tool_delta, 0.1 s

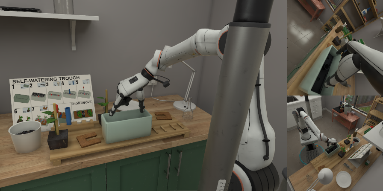R -59 407 853, -11 97 22, -92 -2 -38, 92, tips 22 -10 177, 21 145 177, 9 62 105, -14 58 94, -30 55 84. Base. Camera 579, 2 35 94, 100 -5 0

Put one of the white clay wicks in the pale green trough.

R500500500500500500507t500495499i500503499m500500499r500500499l500500500 B500500500
